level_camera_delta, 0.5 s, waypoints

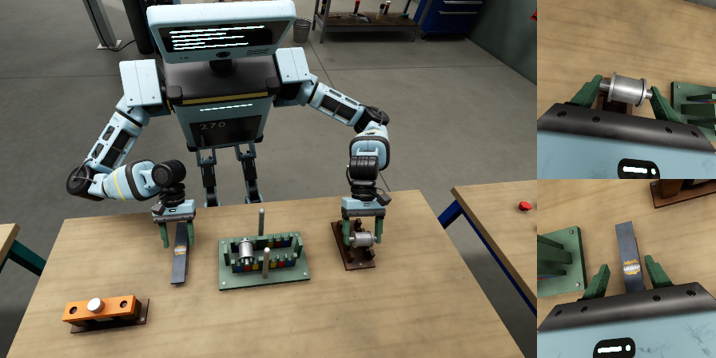R -236 730 368, 9 80 -59, -99 0 -14, 62. L 300 685 366, 5 74 -68, -100 1 -6, 82. Base. Camera 797, 3 76 65, 100 -4 0

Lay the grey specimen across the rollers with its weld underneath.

R500499500500500500500 L403458492499565493490
